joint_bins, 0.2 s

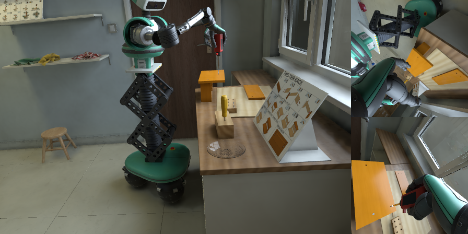R joints 88 49 -69 112 82 -71 18, 477 -71 1103, 0 0 -100, 70 71 0, 33, tips -2 21 122, 22 65 124, 5 72 125, -12 78 121, -27 68 109. L joints 53 82 -40 92 -49 90 0, 458 345 1090, 61 -65 -44, 76 35 54, 88, tips 15 5 124, 24 -98 125, 6 -98 125, -10 -40 66, -21 -39 60. Torso joints 294. Base. Camera 503 -1766 1291, -18 92 -36, 98 16 -9

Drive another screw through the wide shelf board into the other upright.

134 105 125 127 123 124 143 47 128 128 128 128 128 128 128 128 128 128 128 128 128 128 128 127 129 127 129 128 127 127 234 128 128 128 128 128 128 128 128 128 128 128 128 128 128 128 130 128 128 128
